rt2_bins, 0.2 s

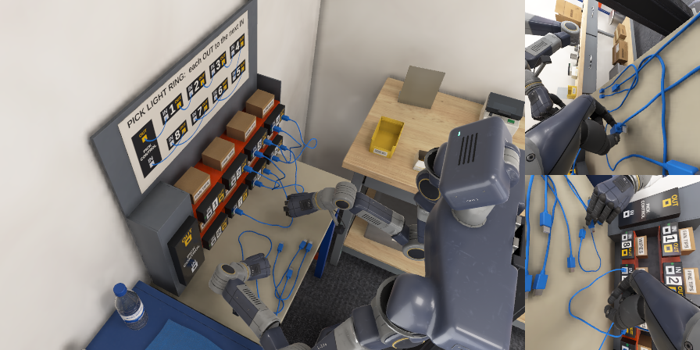R 474 -159 128, 43 -42 -80, 70 72 0, 0, tips 16 38 123, 16 56 124, 6 44 73, -10 40 65, -21 39 59. L 503 63 44, 35 -45 -82, 78 63 -1, 1, tips 12 -35 124, 16 -58 126, 6 -44 67, -10 -40 59, -21 -39 54. Base. Camera 194 637 1280, 30 -58 -76, -89 -46 1

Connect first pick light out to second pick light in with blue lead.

0 125 140 120 129 129 99 239 127 119 131 127 137 131 128 128 130 128 128 130 128 128 129 134 134 129 129 127 142 255 128 128 128 128 128 128 128 128 127 128 127 127 128 127 127 128 128 128
